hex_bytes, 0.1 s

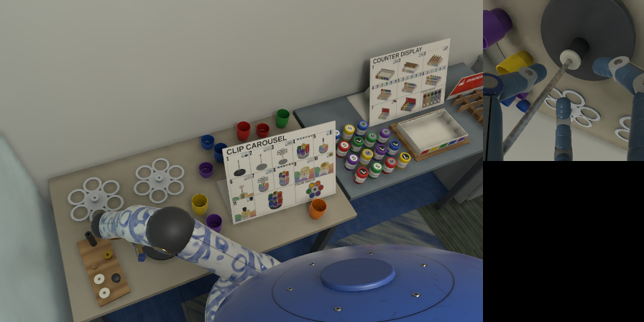R -196 1189 552, 37 85 36, -92 28 28, 51, tips 0 -29 146, 37 22 147, -25 14 147. Base. Camera 1298, 6 82 57, 100 -7 0

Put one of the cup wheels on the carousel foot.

7F2809774800800800A598008008007E77F3800800800800800800800
